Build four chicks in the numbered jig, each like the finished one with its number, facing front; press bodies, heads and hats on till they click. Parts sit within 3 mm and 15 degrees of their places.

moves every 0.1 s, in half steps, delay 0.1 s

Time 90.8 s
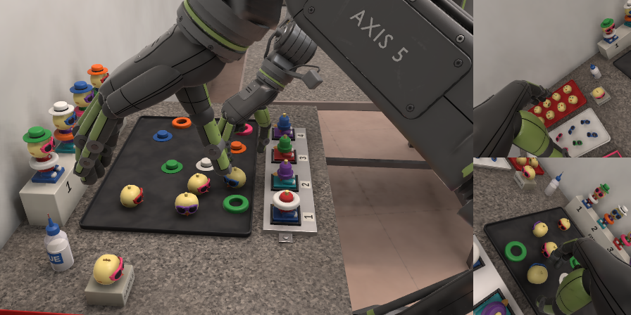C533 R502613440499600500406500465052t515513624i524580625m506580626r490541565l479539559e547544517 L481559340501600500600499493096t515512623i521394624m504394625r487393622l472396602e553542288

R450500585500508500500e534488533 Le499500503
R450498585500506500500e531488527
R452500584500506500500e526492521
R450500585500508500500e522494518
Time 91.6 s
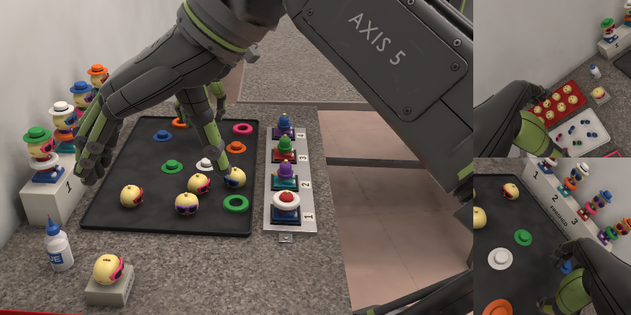C533 R479615476500600500403500475052t515513624i524580625m506580626r490540566l479539559e559541527 L481559340501600500600499493096t515512623i521394624m504394625r487393622l472396602e553543288

R449500583500506500500
R451502582500508500500
R458502569
R467502556501504502500
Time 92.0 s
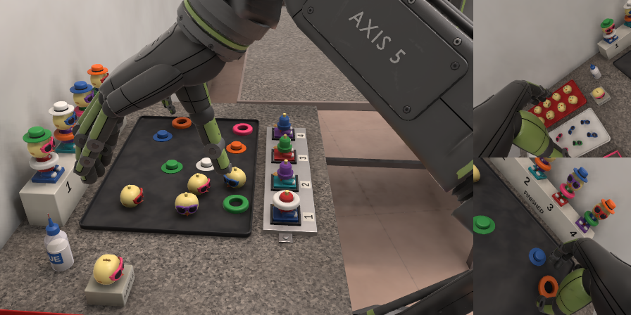C533 R468615494501600500402500480052t515513624i524580625m506580626r490540566l479539559e558542527 L481559340501600500600499493096t515512623i521394624m504394625r487393622l472396602e552543288

R482500531
R496498511
hold
hold
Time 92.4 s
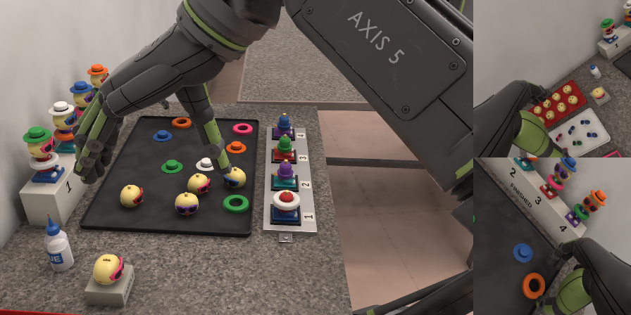C533 R465616500500600500402500482052t515513624i524580625m506580626r490540566l479539559e557544526 L481559340501600500600499493096t515512623i521394624m504394625r487393622l472396602e553543288

hold
hold
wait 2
R503498496
hold
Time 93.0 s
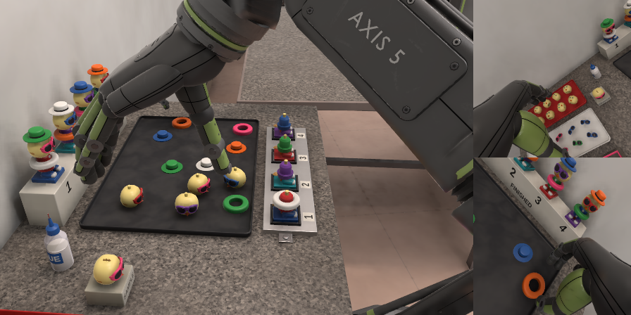C533 R465616499500600500402500482052t515513624i524580625m506580626r490540566l479539559e557544526 L481559340501600500600499493096t515512623i521394624m504394625r487393622l472396602e553543288

R502498499
hold
R503508501
R501528502e489508492
R501542502
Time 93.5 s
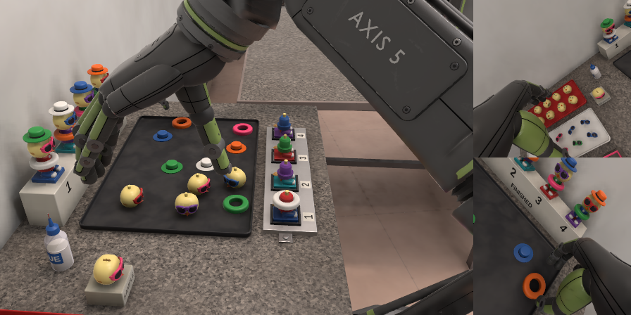C533 R465616499500600500402500482052t515513624i524580625m506580626r490540566l479539559e557544526 L481559340501600500600499493096t515512623i521394624m504394625r487393622l472396602e553543288

R500542500
R502538499
R502528499
R504518500t500505500i500495500m500495500
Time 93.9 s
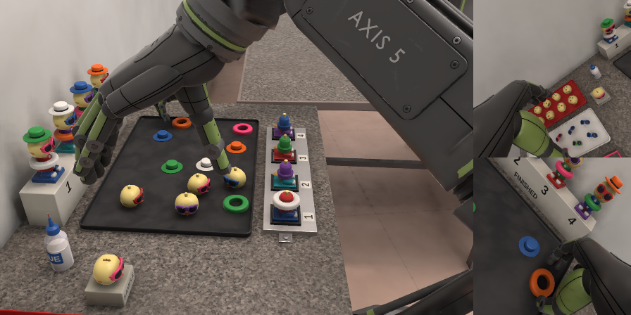C533 R464626499500600500402500482052t515513624i524580625m506580626r490540566l479539559e555548524 L481559340501600500600499493096t515512623i521394624m504394625r487393622l472396602e553543288

hold
R502500499t500505500i500495500m500495500
Rt499500500i500495500m500495500
Rt500499500i499500500m500495500
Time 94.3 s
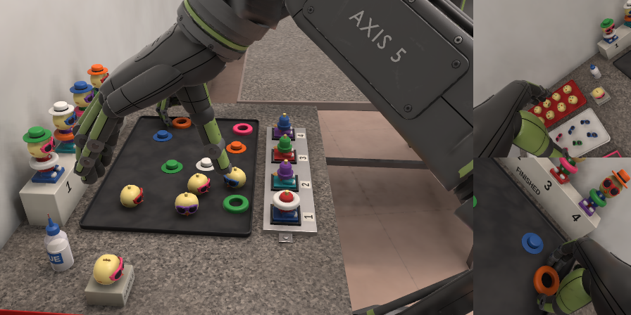C533 R465628500500600500402500482044t515516624i524576625m506576626r490540566l479539559e555549524 L481559340501600500600499493096t515512623i521394624m504394625r487393622l472396602e553543288

Rt500504500i499499500m500498500
Rt501511499i499498500m500499499r500500498l500501498
Rt501515498i500495499m500497498r500500497l501500497
R505484497t501512498
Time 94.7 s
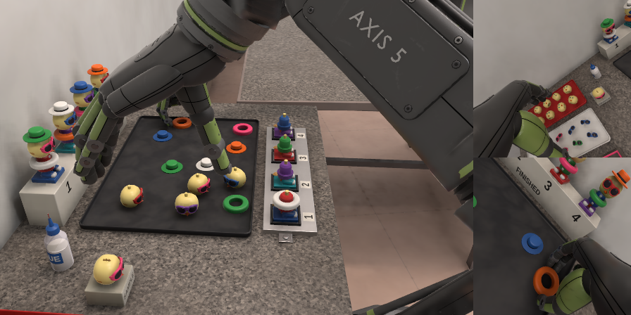C533 R465628499500600500402500482043t515516625i523575626m506574626r490541566l479539559e555549524 L481559340501600500600499493096t515512623i521394624m504394625r487393622l472396602e553543288

R512458488t501512498i500492498m500493498r500500497l501501497
R526440472500498500500i499492499r500500497l501500497
R547438450500494500500e525460519 Le499500503
R561446434500492500500m500494499r500500497l500500498
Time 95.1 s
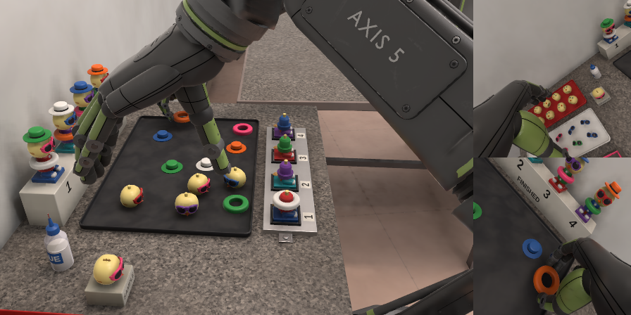C533 R467621496500600500402500481042t515518624i524575625m506574625r490540561l479540555e557545526 L481559340501600500600499493096t515512623i521394624m504394625r487393622l472396602e553543288

R567458427499492498500
R570472424499492498500
R569478422500490500500r500501498l500501498
R571484421500490500500
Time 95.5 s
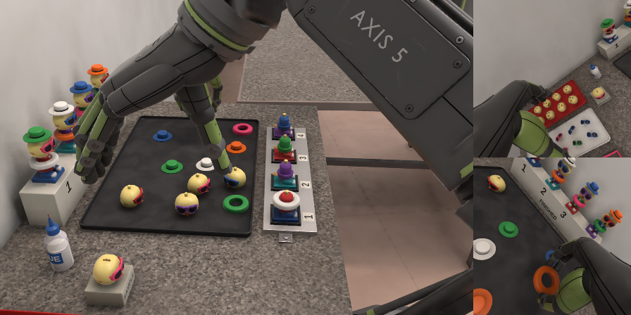C533 R481612481500600500403500475042t515517624i524575625m506574625r490540559l479540553e563540530 L481559340501600500600499493096t515512623i521394624m504394625r487393622l472396602e553543288

R572486420499490498500e500492500
R572490420499490498500r499501498l500501499
R572492420499490498500
R572494420499492498500
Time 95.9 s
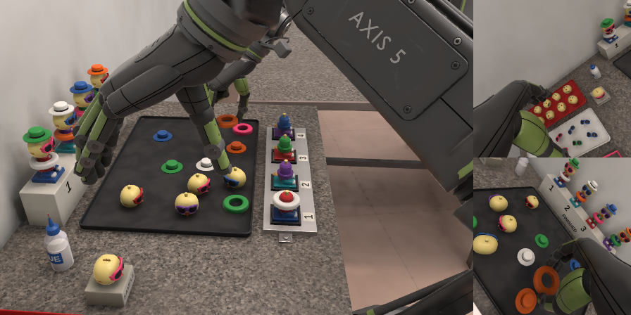C533 R496609464500600500405500468042t515517624i524575625m506574625r490541557l479541551e563539530 L481559340501600500600499493096t515512623i521394624m504394625r487393622l472396602e553543288

R572496420500492500500
R571500421500490500500e463504474
R571500421499490498500e456506464
R567500427500492500500e454508460 Le497498499
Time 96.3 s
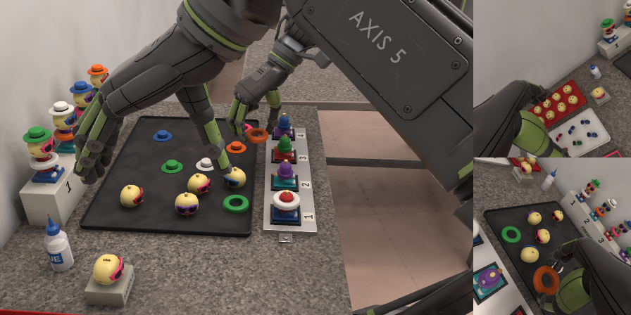C533 R511609447500600500407500462042t515517624i524575625m506574625r490542556l478541551e557541526 L481559340501600500600499493096t515512623i521394624m504394625r487393622l472396602e553543288

R559502438500492500500
R540500458
R521502483
hold
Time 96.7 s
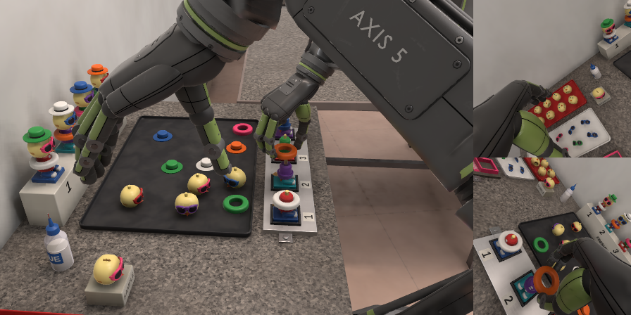C533 R522610433500600500409500457042t515517624i524575625m506574625r490542556l478541551e549543519 L481559340501600500600499493096t515512623i521394624m504394625r487393622l472396602e553543288

R501498502
hold
R501506502
R501520502502498499500
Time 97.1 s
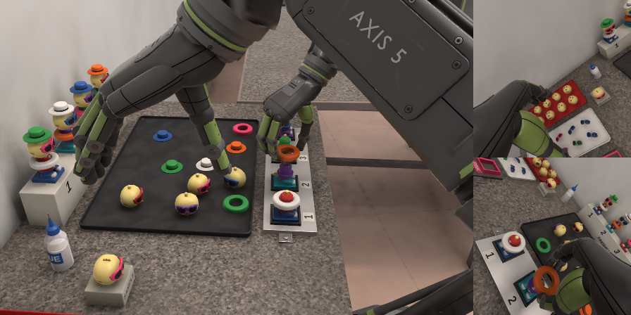C533 R523610433500600500410500457042t515517624i524575625m506574625r490542556l478541551e548543518 L481559340501600500600499493096t515512623i521394624m504394625r487393622l472396602e553543288

R500532504
R502534504501500502500
R502530504
R503522501
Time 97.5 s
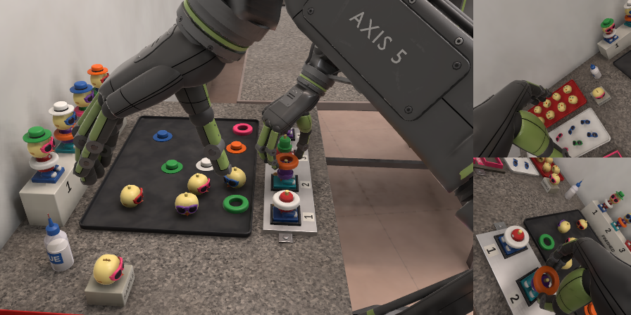C533 R523616433500600501410500457042t515517624i524575625m506574625r490542556l478541551e548547518 L481559340501600500600499493096t515512623i521394624m504394625r487393622l472396602e553543288

R503514501
hold
hold
hold
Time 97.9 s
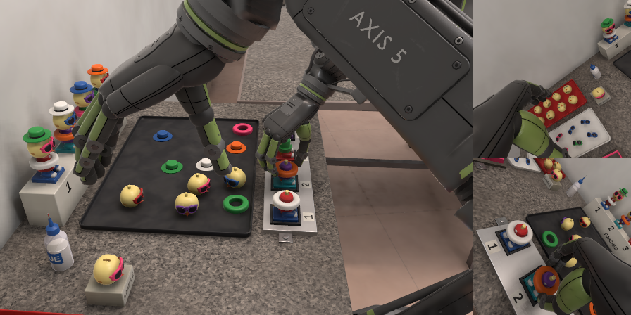C533 R523619433500600501410500457042t515517624i524575625m506574625r490542556l478541551e548550517 L481559340501600500600499493096t515512623i521394624m504394625r487393622l472396602e553543288

hold
hold
R501498502
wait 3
Rt501506499i500496499m500497499r500501500
Rt500499500i500499500m500499500r500500499
R503500501t500498500i500502500m500502500r500499500
Rt500496500i500505500m500505500r500499500
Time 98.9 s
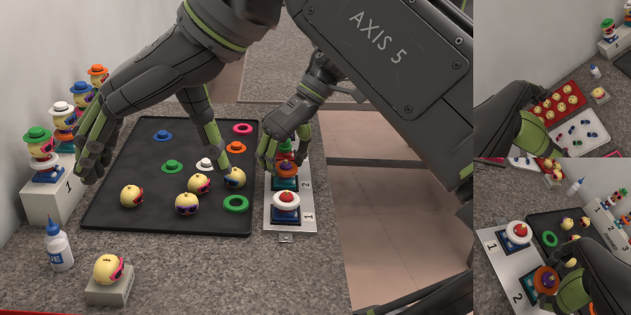C533 R523619433500600501410500457043t515516624i524575625m506574625r490542556l478541551e548550518 L481559340501600500600499493096t515512623i521394624m504394625r487393622l472396602e553543288

R501496502m500505500
R502490504i500504500m500505500
R498470510t500499500r500500503l501498502e505474506
R495454522500498500500t500501500i500501500m500501500r500499503l500498505e517456521
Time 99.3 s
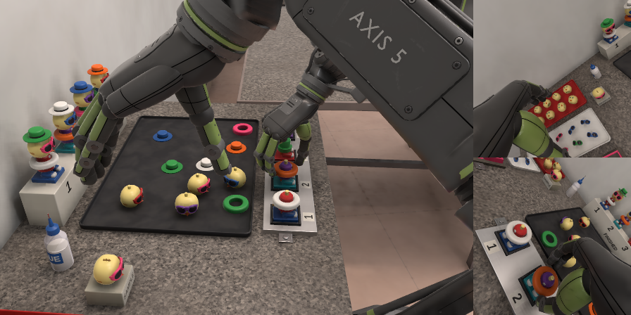C533 R523619434500600501410500457051t515513624i524580625m506579625r490541556l478541551e548550518 L481559340501600500600499493096t515512623i521394624m504394625r487393622l472396602e553543288

R486456549500494500500t500501500r500499507l500499504
R477468576500490500500l500500503
R471482590499488498500r500500503l500501503
R470492593499488498500r500500502
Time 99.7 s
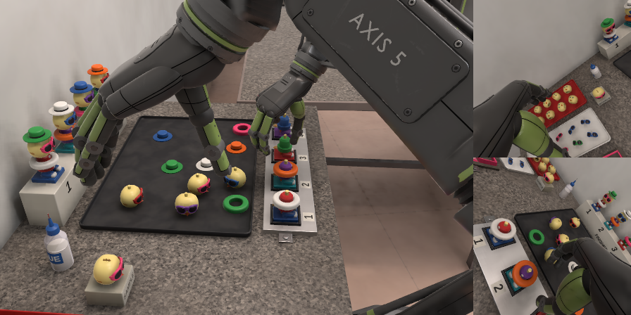C533 R519611443500600502412500453052t515513624i524581625m506580625r490540562l478540555e558541526 L481559340501600500600499493096t515512623i521394624m504394625r487393622l472396602e553543288

R470498593498488501500r500500502l501500502e577486543
R470502593498488501500l501500502e567488532
R470506593500488500500r500500502
R469510591501486502500l500500501
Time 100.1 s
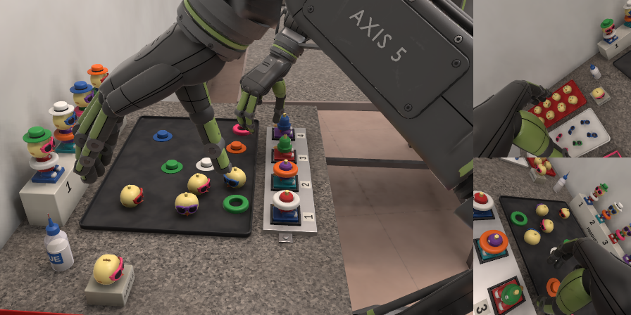C533 R513610463500600500416500446052t515513624i524581625m506580625r490540565l479540558e574538536 L481559340501600500600499493096t515512623i521394624m504394625r487393622l472396602e553543288

R469514591501486502500l500499501
R471516587500488500500
R477518576500490500500
R482516558501492502500
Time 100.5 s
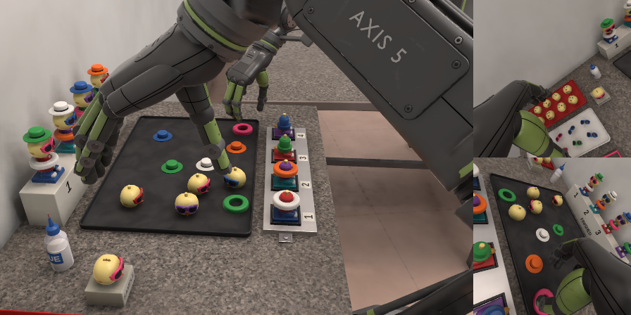C533 R506613483500600500421500438052t515513624i524581625m506580625r490540566l478539559e582539539 L481559340501600500600499493096t515512623i521394624m504394625r487393622l472396602e553543288

R491510531
R498502510502498499500
hold
hold
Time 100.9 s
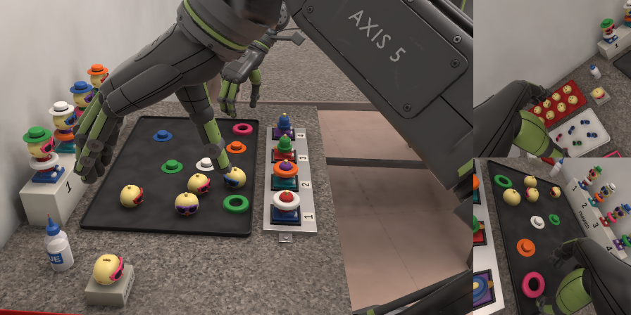C533 R503616491500600500424500435052t515513624i524581625m506580625r490540566l478539560e583541539 L481559341501600500600499493096t515512623i521394624m504394625r487393622l472396602e553543288

hold
hold
R504498498
R503498496
hold
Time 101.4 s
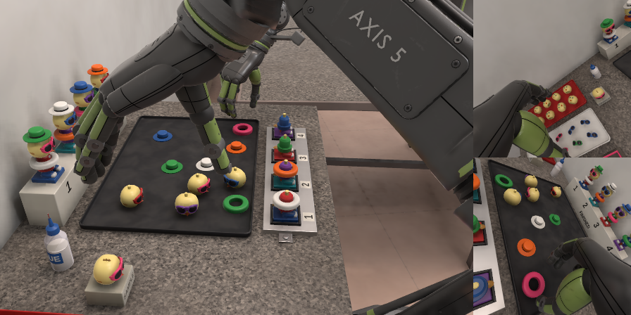C533 R503616491500600500424500435052t515513624i524581625m506580625r490540566l478539560e582541539 L481559340501600500600499493096t515512623i521394624m504394625r487393622l472396602e553543288

hold
hold
R502518499
R501538497e481504494
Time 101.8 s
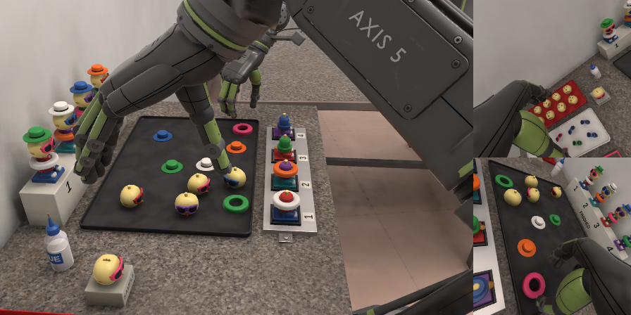C533 R503616490500600500424500435052t515513624i524581625m506580625r490540566l478539560e582541539 L481559340501600500600499493096t515512623i521394624m504394625r487393622l472396602e553543288

R501544497
R502538499
R504532498
R502524499t500505500i500495500m500495500
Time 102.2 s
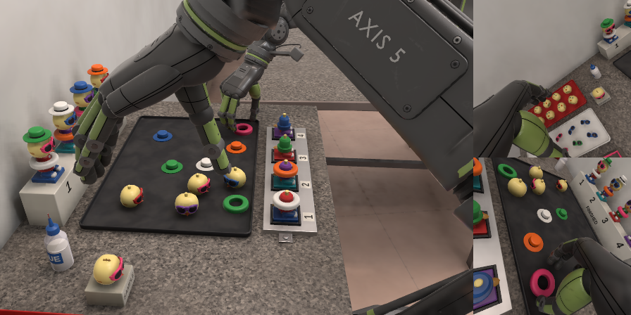C533 R503626490501600500424501435052t515513624i524581625m506580625r490540566l478539560e579542538 L481559340501600500600499493096t515512623i521394624m504394625r487393622l472396602e553543288

R500512500
R502504499t500505500i500495500m500495500
Rt499500500i500495500m500498500
Rt500499500i500495500m500500499
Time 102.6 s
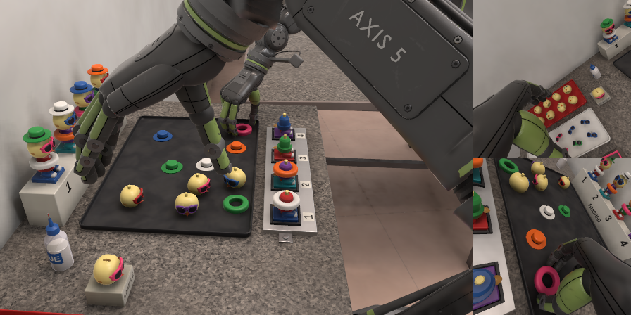C533 R503628490500600500424500435044t515517624i524576625m506576626r490540566l478539560e578544538 L481559340501600500600499493096t515512623i521394624m504394625r487393622l472396602e553543288

Rt500502500i500499500m500499500
Rt501508499i499499499m500497499r500501499l501500499
Rt501513498i499498499m500495499r500500497l501500497
R502494499t501513498i499496499
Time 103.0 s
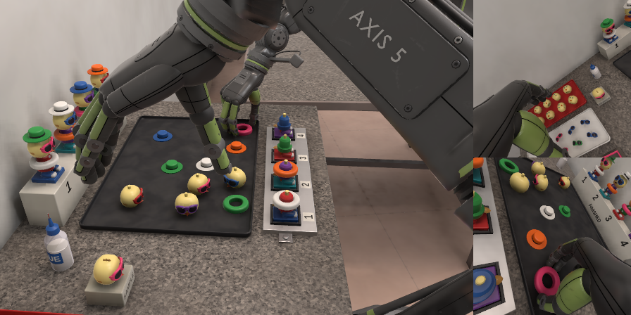C533 R503628490500600500424501435043t515517624i524575625m506576625r490540566l479539559e578544538 L481559340501600500600499493096t515512623i521394624m504394625r487393622l472396602e553543288

R505470496i500494500m500494499r500500497
R510442488m500493499r500500497l501500497e522496509
R523426469500502500500e529488508
R538426450500504500500r500500497
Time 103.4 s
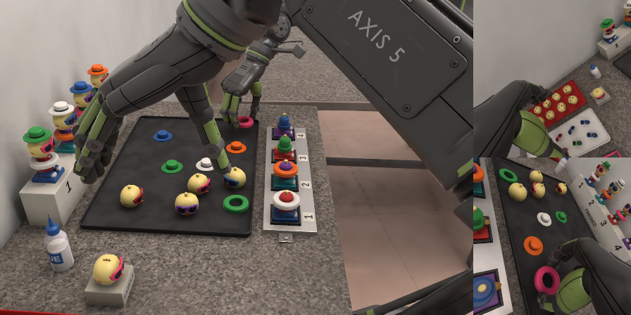C533 R504620488500600500424500436041t515518624i524574626m506575625r490540562l479539556e581543539 L481559341501600500600499493096t515512623i521394624m504394625r487393622l472396602e553543288

R549442432500506500500i499495499r500500497l500500498
R557462421500506500500
R559478416499506498500
R559488416499506498500r500501498l500501498
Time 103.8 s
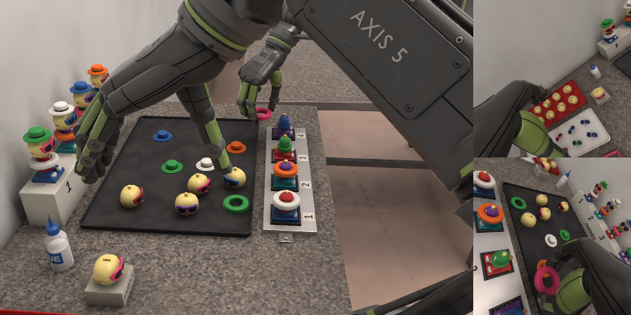C533 R515610473500600501421500439041t515518624i524574626m506575626r490540559l479539553e585540540 L481559340501600500600499493096t515512623i521394624m504394625r487393622l472396602e553543288

R553498425499506498500
R542502440498506501500
R525502465
Rr499501499l500501499
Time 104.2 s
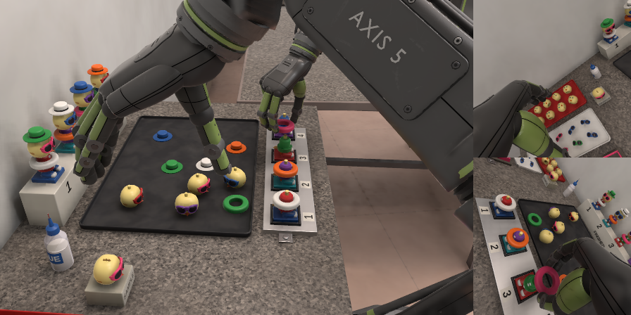C533 R525609458500600500419500442041t515518624i524574626m506575626r490540557l479540552e579541538 L481559340501600500600499493096t515512623i521394624m504394625r487393622l472396602e553543288

R503498501499500498500
hold
Rr500502499l500501500
hold
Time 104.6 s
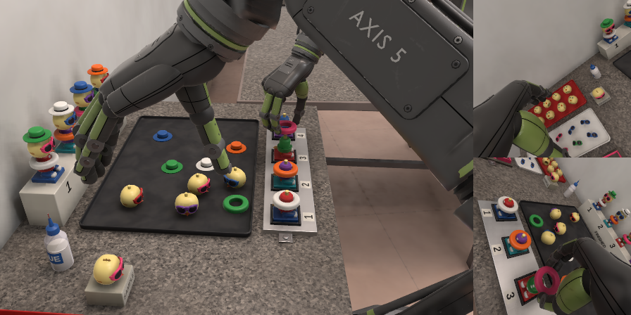C533 R525609458500600500419500442041t515518624i524574626m506575626r490542556l478542551e578541538 L481559340501600500600499493096t515512623i521394624m504394625r487393622l472396602e553543288

hold
R505514497504500503500
R507530496504500505500
R505536497504500505500
R502532499e487510495
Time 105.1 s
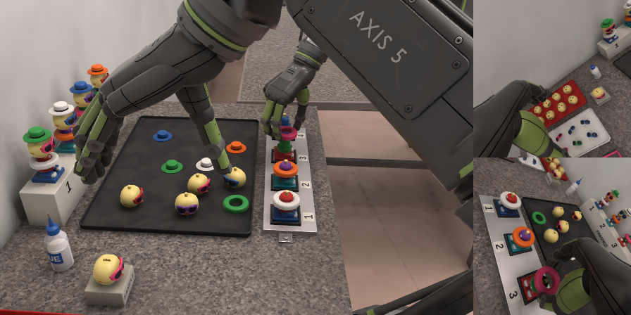C533 R526614458499600502419500442041t515518624i524574626m506575626r490543556l478542551e577543538 L481559340501600500600499493096t515512623i521394624m504394625r487393622l472396602e553543288

R502526499
R502518499
R503510501
hold
